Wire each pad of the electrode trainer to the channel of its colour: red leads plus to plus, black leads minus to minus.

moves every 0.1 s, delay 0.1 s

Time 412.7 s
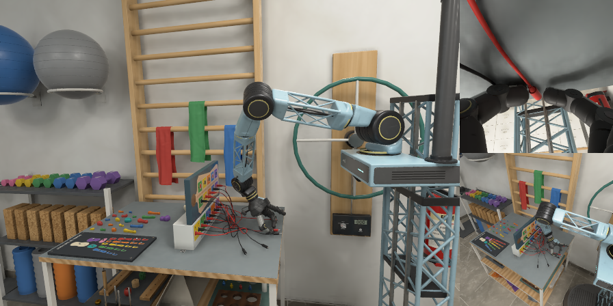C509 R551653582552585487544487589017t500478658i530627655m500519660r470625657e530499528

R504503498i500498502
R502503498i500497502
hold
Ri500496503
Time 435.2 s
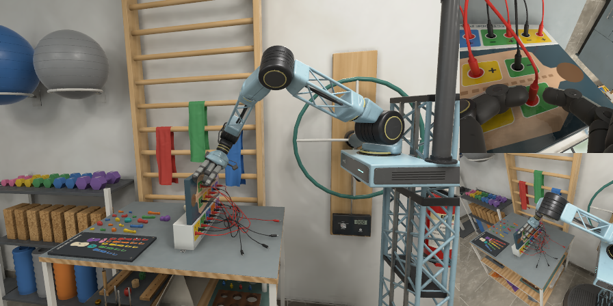C509 R471592570453582466493459409017t500478658i530618663m500518660r470623659e544472505

R512507496500503505500
R505505499t500501500i500503497
hold
R499501500i500501499
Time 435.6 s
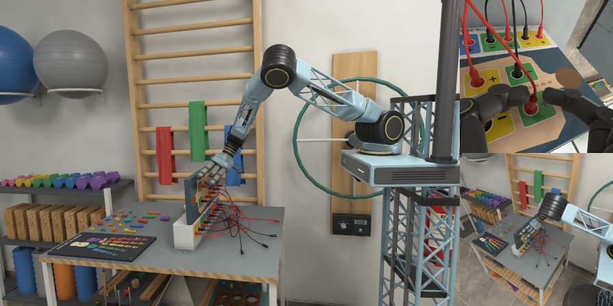C509 R475594568448579468493459409015t500480658i530624658m500518660r470625657e545471504

Rt500502500m500498500
Rt500505500m500495500
Rm500495500
Rt500505500m500495500
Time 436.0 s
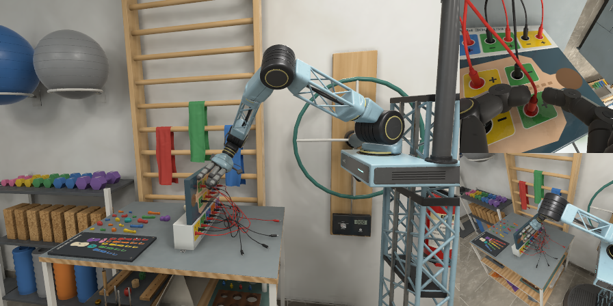C509 R474595568448579468493458409010t500482658i530625657m500515660r470625657e545472504

Rt500504500m500495500
Rt500504500m500495500
Rt500498499m500494499
Rt500504497i500499501m500493496
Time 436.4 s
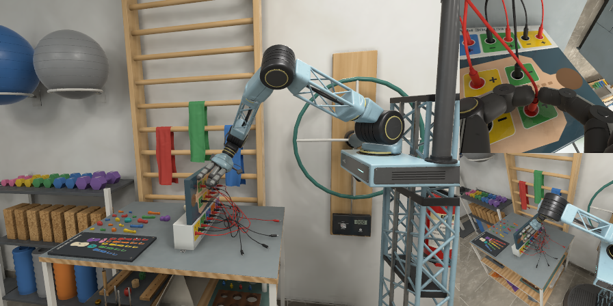C509 R474594568448579468492458409003t500485659i530625657m500511661r470625657e545472504

Rt500512492i500495504m500481488r500496503
Rt500520487i500493506m500473479r500493506
Rt500520487i500493506m500471478r500492507
R498499501i500492506r500492506
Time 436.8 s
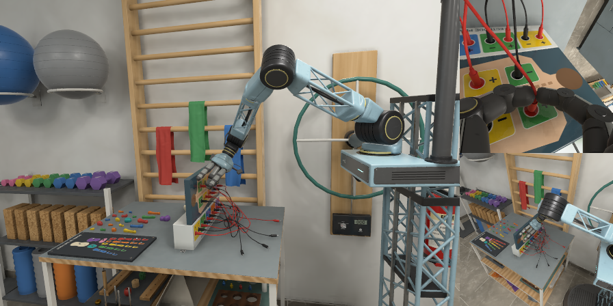C509 R474595568448579468492458409000t500487657i530620661m500509659r470620661e545472504

R495498501i500492506r500492506
R492498502i500492506r500492506
R489499502i500492505r500492505
R488499502i500492505r500492505
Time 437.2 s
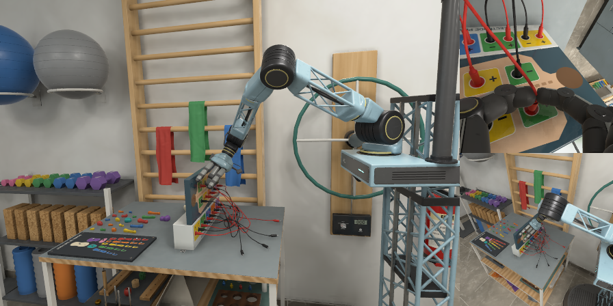C509 R474594569448579468492458409000t500487656i530611668m500509659r470612668e545472504

R487499502i500493504r500496502
R487499502i500493504r500495503
R487499502
R490499501i500495503r500495503
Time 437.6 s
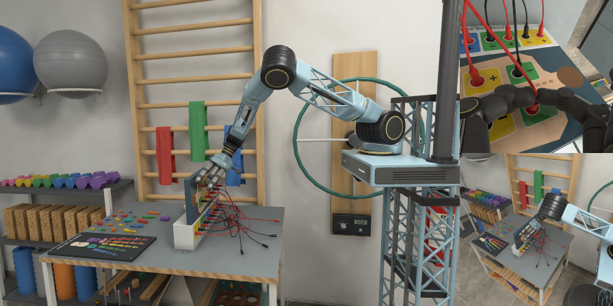C509 R474594569448579468492458409000t500488656i530602673m500509658r470604672e544472504

R495499501
R498499500
R501499500
R501499500
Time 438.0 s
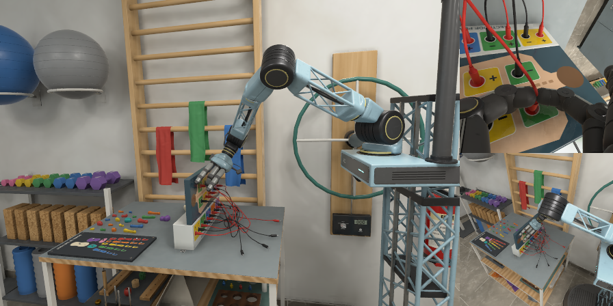C509 R474594569448579468492458409000t500488656i530599675m500509658r470601674e545471504

hold
hold
R498498500
R496498501
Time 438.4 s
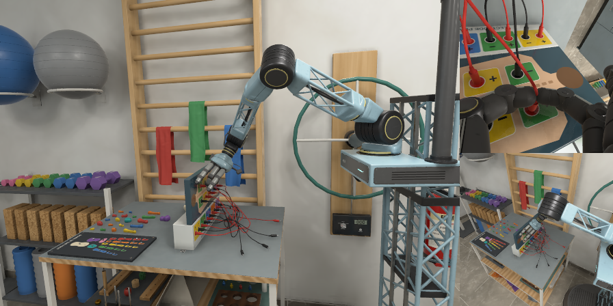C509 R474594569448579468492458409000t500488656i530599675m500509659r470600674e545471504

R492499501e498504499
R489499502e497506500
R487499502
R487498502
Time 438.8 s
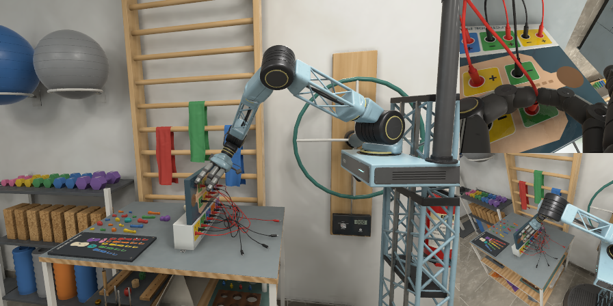C509 R473594569448579468492458409000t500488656i530599675m500509659r470600674e544473504

R487498502
hold
R492498501
R498498500
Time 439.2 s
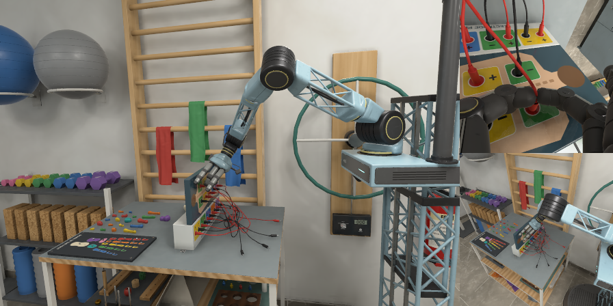C509 R473595569448579468492458409000t500488656i530599675m500509658r470600674e544473504

R501498500
R503498499
R503498499
hold
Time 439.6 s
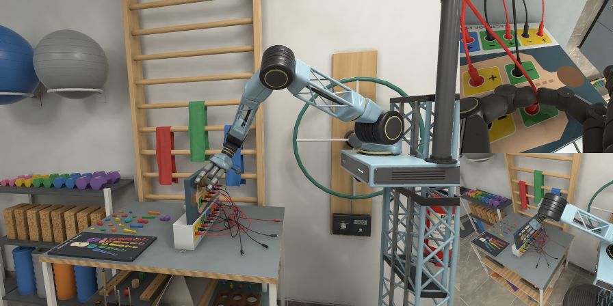C509 R473594569448579468492458409000t500487656i530599675m500509659r470600674e545472504

R502499500
hold
hold
Rt500516490i500503498m500474481r500502499
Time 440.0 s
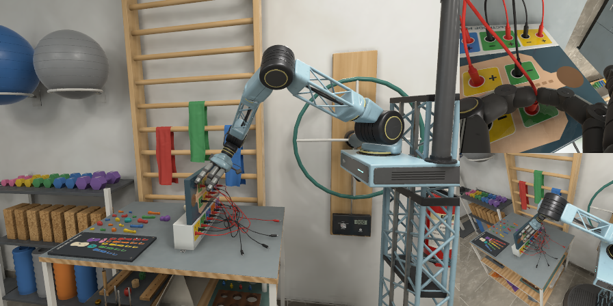C509 R473594569448579468492458409000t500487657i530599675m500509659r470600674e545472504

Rt500507495i500512493m500487490r500511493
Rt500496500i500520487m500503499r500514491
Rt500492501i500517489m500509500r500521485
Rt500492501i500512491m500511501r500517487
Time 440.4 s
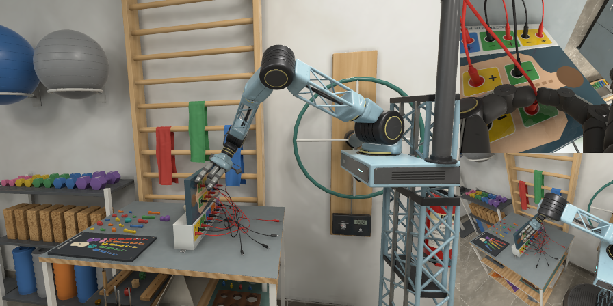C509 R473594569448579468493458409002t500485657i530612667m500511659r470611668e545472504

Rt500493501i500509492r500511491
Rt500497501i500505495m500504501
Rm500500501
R504497499t500501500i500503497m500498500
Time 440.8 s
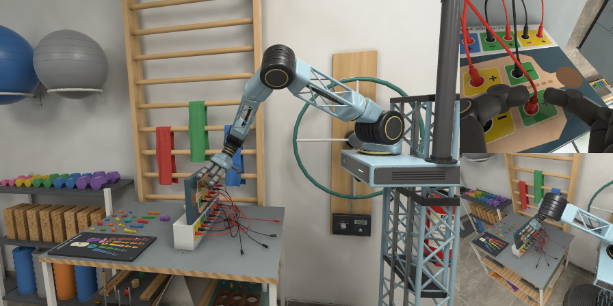C509 R474594569448579468493458409018t500478658i530619662m500520660r470624657e545471504

R510491497500499499500i500506495
R522485493499495498500
R535480488497489495500e511481500
R544482482496481492500e508485504
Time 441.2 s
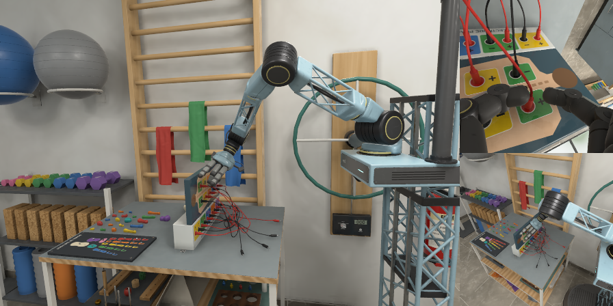C509 R478591567450580466494458409016t500479658i530621660m500518660r470625657e547468503

R545488477495472488500e502493507
R544496474495465485500e496502507
R543500473496462484500e494509501
R541505473499461485500
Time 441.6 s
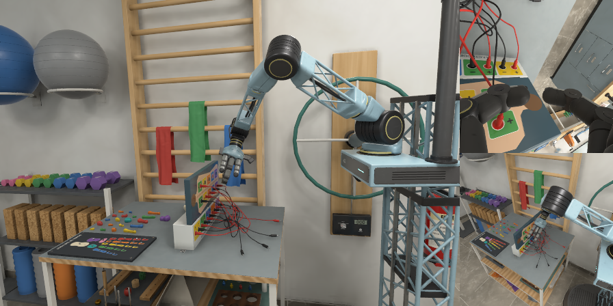C509 R498586557481583447523452416015t500479658i530625657m500518660r470625657e548465505

R537513472502461488500
R531525473504462492500
R525539475504464497500
R518548477505467501500e497530468
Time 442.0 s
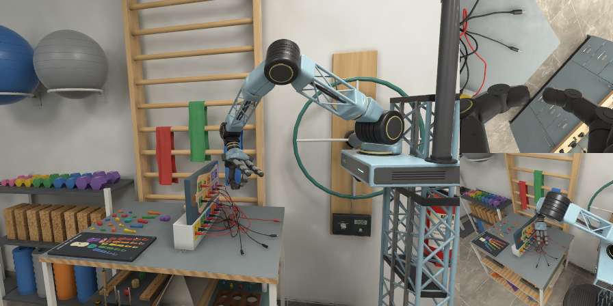C509 R513593546520585450556449435015t500479658i530625657m500518660r470625657e548472496

R511552478504469506500e499529469
R505552479503471511500e502524472
R502551481500473514500e502518479
R499550484498475517500
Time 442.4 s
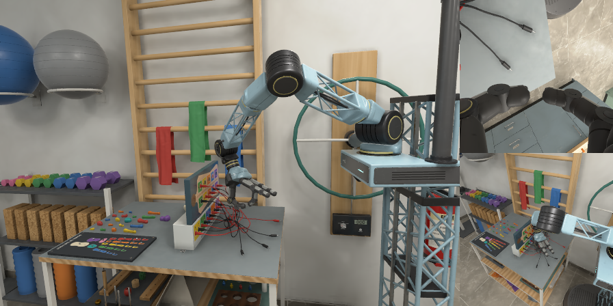C509 R517611539529588464580457459015t500479658i530625657m500518660r470625657e547480487

R495549485495476519500
R491545487492477518500
R487539490491480516500
R485530493492484513500e487516515
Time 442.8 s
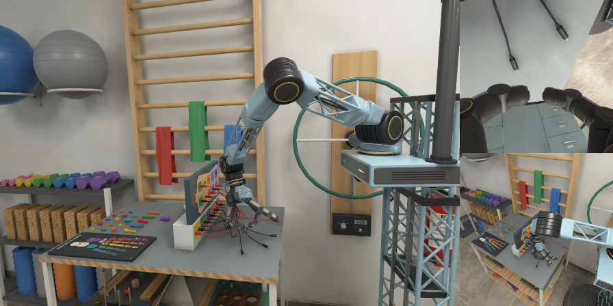C509 R515633532519592465598479497015t500479658i530625657m500518660r470625657e543487488

R488519496494489509500
R493510498497494505500
hold
hold
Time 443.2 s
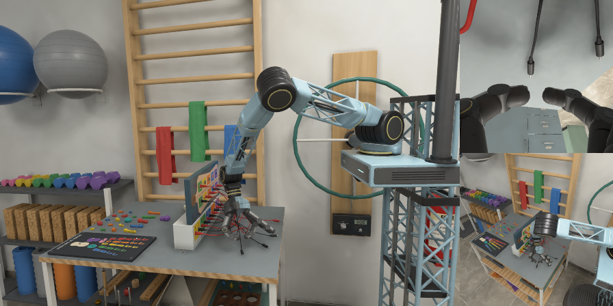C509 R510640530514591461599490512015t500479658i530625657m500518660r470625657e541491491

hold
R500500500
R500501500
R500504500499500500500
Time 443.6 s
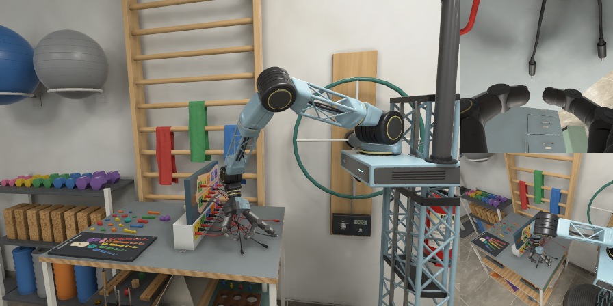C509 R510640530514591461599490512015t500479658i530625657m500518660r470625657e541491491

R499509501498501499500
R499517502
R499522501
R500523499499500500500
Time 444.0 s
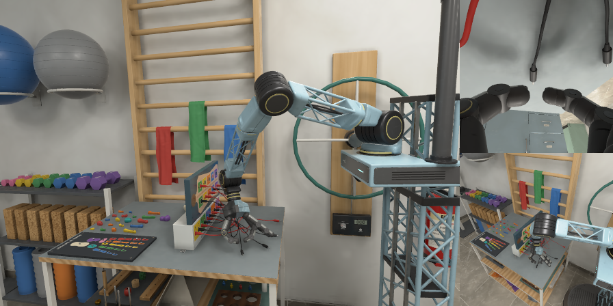C509 R510646531514590459599489511015t500479658i530625657m500518660r470625657e538496494

R500521499
R500517500
R501513499
R501507499
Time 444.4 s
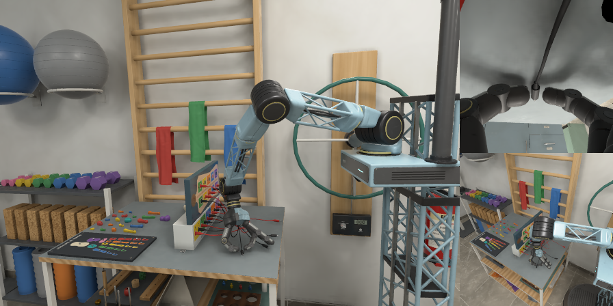C509 R510654530514590459599489511015t500480657i530625657m500518660r470625657e536502495

hold
hold
Rt500501501m500496500
Rt500503501m500495500
Rm500495500
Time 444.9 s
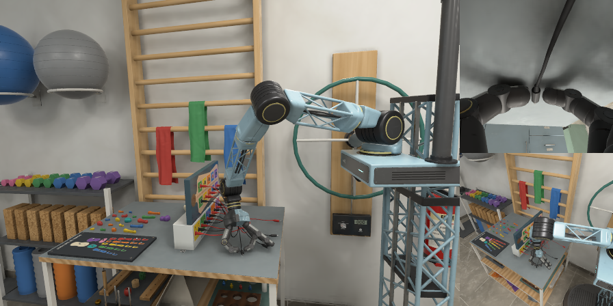C509 R510654530514590459599490511014t500480657i530625657m500517660r470625657e536502495

Rt500503501m500495500
Rt500503501m500495500
Rt500503501m500499500
Rt500499500m500498498
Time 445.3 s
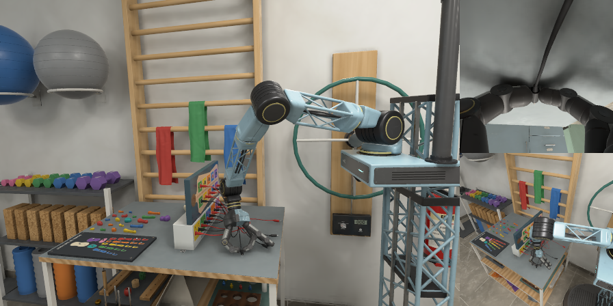C509 R510654530514590459599490511006t500483657i530625657m500512661r470625657e536502495

Rt500500499i500497503m500495496r500497503
R501500500i500493506r500492506
R501496500t500502500i500491508m500495498r500491507
R500491500i500492507r500492506
